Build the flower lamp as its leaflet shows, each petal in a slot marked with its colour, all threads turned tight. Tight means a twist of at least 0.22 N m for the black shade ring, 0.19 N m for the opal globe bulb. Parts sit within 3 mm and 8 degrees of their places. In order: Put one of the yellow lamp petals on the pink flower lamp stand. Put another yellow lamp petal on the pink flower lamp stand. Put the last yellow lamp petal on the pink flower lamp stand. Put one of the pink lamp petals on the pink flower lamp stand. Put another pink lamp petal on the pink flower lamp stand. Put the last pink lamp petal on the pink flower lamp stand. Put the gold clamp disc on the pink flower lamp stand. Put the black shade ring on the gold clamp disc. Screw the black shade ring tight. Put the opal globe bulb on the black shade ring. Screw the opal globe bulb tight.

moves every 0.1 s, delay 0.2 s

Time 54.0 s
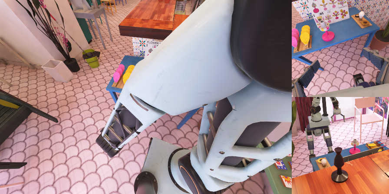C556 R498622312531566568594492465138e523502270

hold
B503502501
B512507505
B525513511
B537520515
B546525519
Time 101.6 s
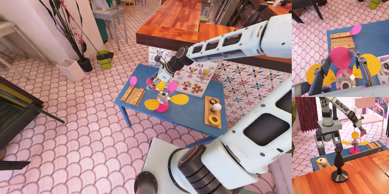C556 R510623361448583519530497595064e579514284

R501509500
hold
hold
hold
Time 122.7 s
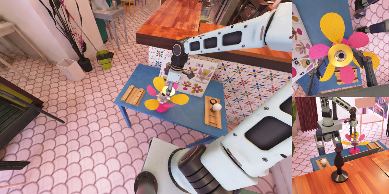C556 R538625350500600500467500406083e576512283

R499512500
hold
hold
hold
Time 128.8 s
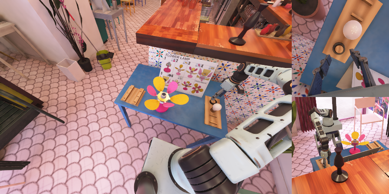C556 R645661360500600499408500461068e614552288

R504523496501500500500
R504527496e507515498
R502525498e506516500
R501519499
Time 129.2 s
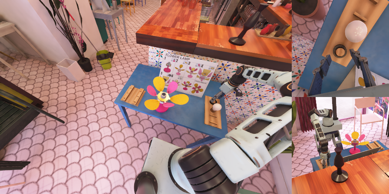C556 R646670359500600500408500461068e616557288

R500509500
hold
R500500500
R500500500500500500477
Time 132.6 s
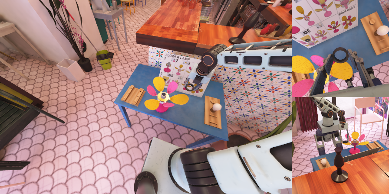C556 R573622355511596525591501458053e594515263

R443499495485463501500e503522544
R442501496487470502500e495519545
R444504496490478503500e489516542
R458515497494488502500e490514532
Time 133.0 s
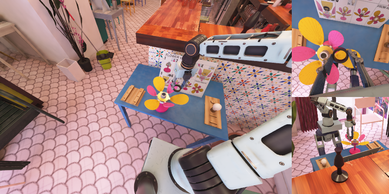C556 R550621353503600507599497512053e597524278

R475524498
R489524499
R497518499501500501500
R500510500
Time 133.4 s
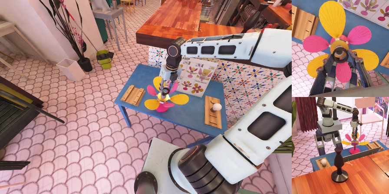C556 R534629352500600499596500528053e592530294

hold
hold
hold
hold
R500502500
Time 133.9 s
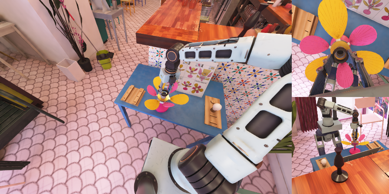C556 R534632352500600500596500528053e593531295

R500504500
R499506500
R499506500
R500505500
R500505500
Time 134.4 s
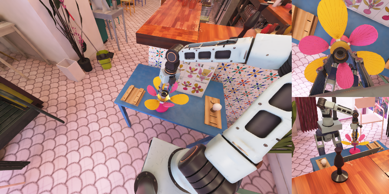C556 R533633352500600500596500528053e593531296

R500505500
R500505500
R500504500
R500505500
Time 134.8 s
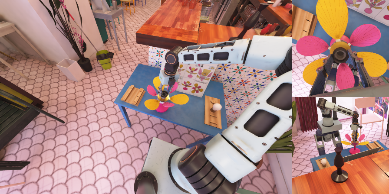C556 R533636352500600500596500528053e593532297

R500505500
R500505500
R500504501
R500504501
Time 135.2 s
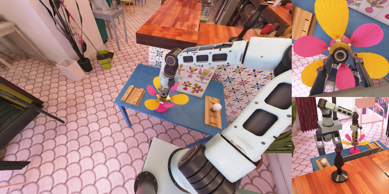C556 R533638352500600500596500528053e593533297

R500504500
R500500500
hold
hold
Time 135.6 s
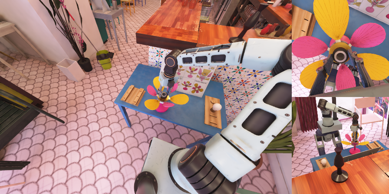C556 R533639352500600500596500528053e593534298

hold
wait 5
R500501500500512500500
R500501500500532500500
R500501500500544500500
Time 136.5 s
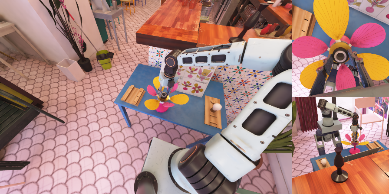C556 R533639352500600500596500528053e593534298

R500501500499547500500
R500501500499547500500
R500501500500548500500
R499501500500547500500
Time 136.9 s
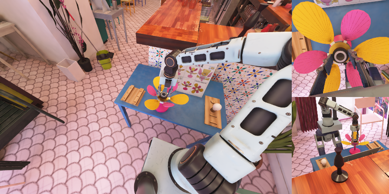C556 R533639352500600500596500472053e587527297

R499501500500548500500
R499501500500548500500
R499501500500547500500
R499501500500548500500
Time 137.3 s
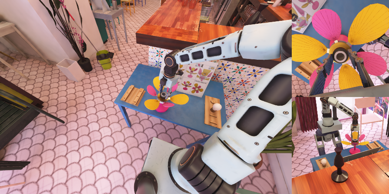C556 R533639352500600500554500416053e578520295

R499501500500547500500
R499501500499547500500
R499501500499548501500
R499502500500548501500
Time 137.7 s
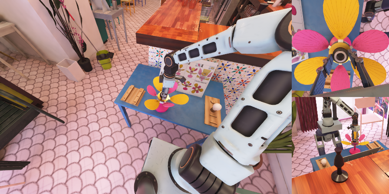C556 R534639352500600500486500401053e570515293

R499501500500547500500
R499501500499547500500
R499501500500547500500
R499501500500548500500
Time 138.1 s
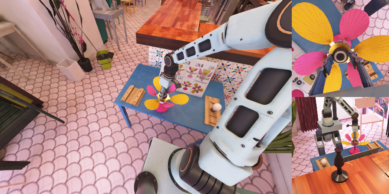C556 R534639352500600500425500434053e562512292

R499501500500547501500
R499501500500547501500
R500501500500548501500
R500501500500547501500
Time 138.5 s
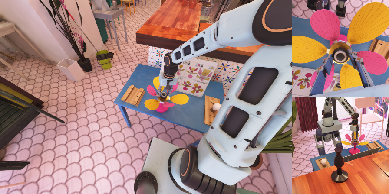C556 R534639352501600500400501499053e555509291

R500501500500548500500
R500501500500547500500
R500501500500547500500
R500501500499548500500
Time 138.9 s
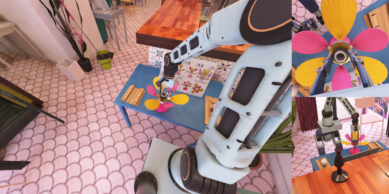C556 R534639352501600500430500571053e547508290

R500501500499547501500
R500501500500548500500
R500501500500547500500
R500501499499547500500
